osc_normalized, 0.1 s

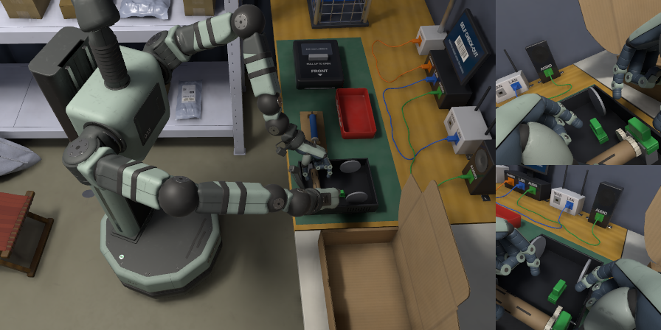R 648 8 879, -22 48 -85, 92 40 -1, 36, tips 13 6 105, 13 73 105, 5 36 62, -8 34 55. L 618 72 866, 33 -43 -84, -91 -39 -16, 32, tips 13 -9 104, 13 -70 105, 5 -36 62, -8 -33 55. Base. Camera 696 -671 1995, -21 52 -83, 93 36 -2

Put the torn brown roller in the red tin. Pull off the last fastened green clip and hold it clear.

[0.000, -0.002, -0.023, 0.000, 0.000, 0.000, 0.17, 0.000, 0.010, 0.000, 0.000, -0.032, 0.000, 0.000, 0.000, 0.000, 0.000, 0.000, 0.000, -0.004, 0.006, -0.030, 0.000, 0.000, 0.000, 0.31, 0.000, -0.023, 0.000, 0.000, 0.018, 0.000, 0.000, 0.000, 0.000, 0.000, 0.000, 0.000, 0.000, 0.000, 0.000]
